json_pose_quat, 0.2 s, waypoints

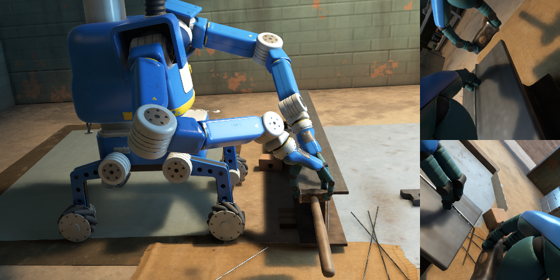R 493 -330 216, 3 -3 -100, 100 -6 4, 56, tips 13 12 124, 25 77 125, -1 89 126. L 528 -156 193, 23 4 -97, -29 96 -3, 96, tips 11 36 105, 24 -129 107, 8 -130 108. Base. Camera 379 -1467 784, -12 94 -33, 99 10 -8
{"right": {"position": [0.493, -0.330, 0.216], "rotation": [0.024, 0.729, 0.684, 0.001], "gripper": 0.056, "thumb": [0.013, 0.012, 0.124], "index": [0.025, 0.077, 0.125], "middle": [-0.001, 0.089, 0.126]}, "left": {"position": [0.528, -0.156, 0.193], "rotation": [0.115, -0.148, 0.982, 0.002], "gripper": 0.096, "thumb": [0.011, 0.036, 0.105], "index": [0.024, -0.129, 0.107], "middle": [0.008, -0.130, 0.108]}, "base": [0.000, 0.000, 0.000]}

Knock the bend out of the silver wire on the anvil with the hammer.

{"right": {"position": [0.493, -0.331, 0.216], "rotation": [0.024, 0.734, 0.679, -0.005], "gripper": 0.041, "thumb": [0.018, 0.049, 0.116], "index": [0.020, 0.059, 0.121], "middle": [0.004, 0.073, 0.123]}, "left": {"position": [0.519, -0.148, 0.164], "rotation": [0.106, -0.119, 0.987, 0.036], "thumb": [0.011, 0.030, 0.111], "index": [0.030, -0.108, 0.118], "middle": [0.012, -0.127, 0.110]}, "base": [0.000, -0.001, 0.001]}
